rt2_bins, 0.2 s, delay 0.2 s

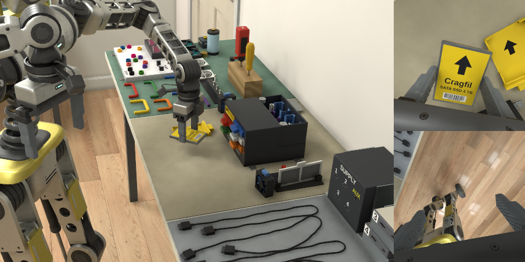R 290 -350 413, 0 0 -100, -29 -96 0, 110. L 366 303 61, 0 -1 -100, 23 97 -1, 68. Base. Camera 744 -1128 931, -21 84 -50, 97 24 1

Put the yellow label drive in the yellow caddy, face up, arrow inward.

0 128 128 128 128 128 128 0 121 158 125 127 127 184 127 128 128 128
